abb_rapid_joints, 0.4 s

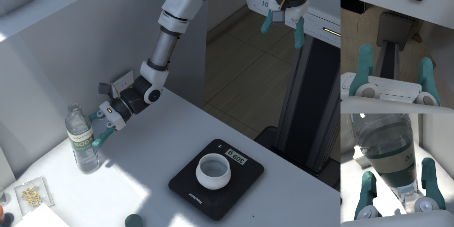R joints 7 88 0 61 7 -45 -4, 701 -271 920, 95 -20 -26, -20 -98 1, 72. L joints -22 0 5 125 0 55 28, 340 33 1173, 0 0 -100, 0 -100 0, 72. Torso joints 799. Camera 1106 390 1770, -51 -47 -72, -66 75 -2
T_ROB_R: MoveAbsJ [6.9,88.1,0.4,61.4,6.8,-44.8,-4.4], vmax, fine, tool0;
T_ROB_R: g_MoveTo 71.7;
T_ROB_L: MoveAbsJ [-22.3,0.3,5.3,124.6,-0.1,55.1,27.6], vmax, fine, tool0;
T_ROB_L: g_MoveTo 72.0;
Set_torso [798.7];

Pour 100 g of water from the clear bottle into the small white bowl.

T_ROB_R: MoveAbsJ [6.5,77.0,0.6,84.6,6.5,-57.0,-3.1], vmax, fine, tool0;
T_ROB_R: g_MoveTo 72.0;
